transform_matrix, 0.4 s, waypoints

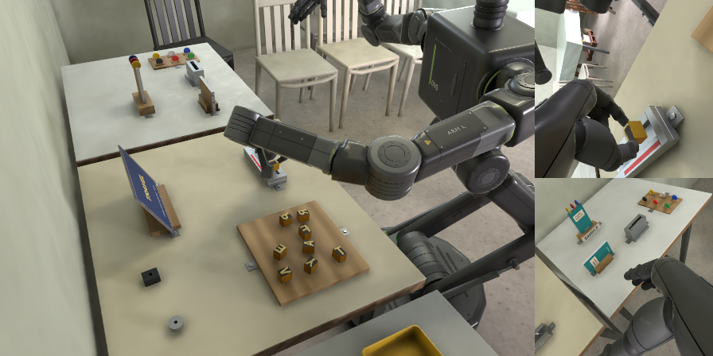R 366 -381 290, 40 64 -66, 68 -69 -25, 96, tips 15 -12 123, 21 106 124, 4 106 125, -13 107 122, -28 104 102. L 533 39 63, 13 -46 -88, 96 27 -1, 10, tips 15 -30 124, 15 -65 125, 7 -45 63, -10 -43 56, -22 -41 51. Base. Camera 665 871 694, -11 -77 -63, -99 14 0
right matrix: 0.614 0.678 0.404 0.366 0.346 -0.691 0.635 -0.381 0.710 -0.250 -0.658 0.290; gripper: 0.096; thumb: 0.015 -0.012 0.123; index: 0.021 0.106 0.124; middle: 0.004 0.106 0.125; ring: -0.013 0.107 0.122; little: -0.028 0.104 0.102
left matrix: -0.242 0.962 0.127 0.533 0.843 0.273 -0.464 0.039 -0.481 -0.005 -0.877 0.063; gripper: 0.010; thumb: 0.015 -0.030 0.124; index: 0.015 -0.065 0.125; middle: 0.007 -0.045 0.063; ring: -0.010 -0.043 0.056; little: -0.022 -0.041 0.051
base: 0.000 0.000 0.000

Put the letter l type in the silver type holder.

right matrix: 0.614 0.678 0.405 0.365 0.346 -0.692 0.634 -0.381 0.710 -0.249 -0.659 0.290
left matrix: -0.260 0.957 0.129 0.533 0.836 0.290 -0.465 0.039 -0.483 -0.013 -0.876 0.053; gripper: 0.000; thumb: 0.016 -0.041 0.121; index: 0.017 -0.054 0.122; little: -0.021 -0.041 0.051
